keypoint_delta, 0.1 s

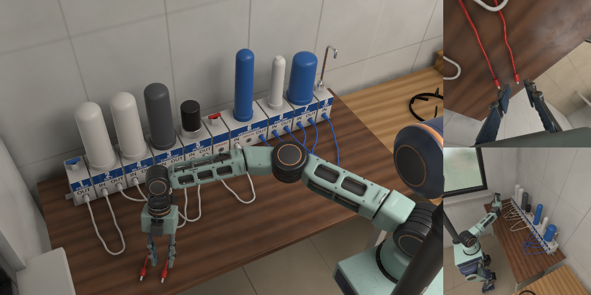R -185 1219 670, -3 95 -30, 100 0 -10, 37. Base. Camera 1298, -1 74 68, 100 1 0

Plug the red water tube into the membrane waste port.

R500504499498499501498499500 B500500500
